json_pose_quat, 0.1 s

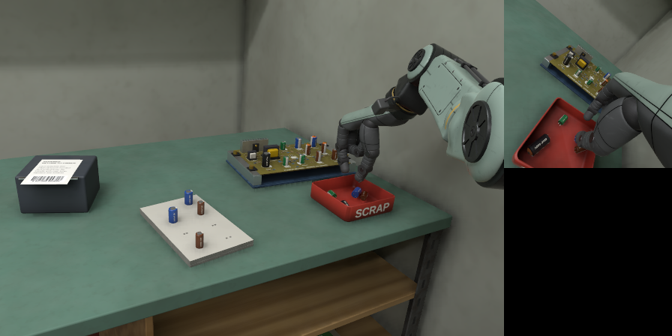R 535 -148 850, 4 1 -100, 99 11 4, 12, tips 19 34 148, 21 78 150, 8 52 86, -14 50 76. Camera -141 365 1177, 85 -36 -38, -37 -93 5
{"arm": {"position": [0.535, -0.148, 0.850], "rotation": [0.013, 0.665, 0.746, 0.018], "gripper": 0.012, "thumb": [0.019, 0.034, 0.148], "index": [0.021, 0.078, 0.150], "middle": [0.008, 0.052, 0.086], "ring": [-0.014, 0.050, 0.076]}}

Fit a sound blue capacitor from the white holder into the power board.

{"arm": {"position": [0.540, -0.119, 0.876], "rotation": [0.013, 0.635, 0.772, 0.018], "thumb": [0.019, 0.035, 0.148], "middle": [0.007, 0.053, 0.089], "ring": [-0.013, 0.048, 0.080]}}
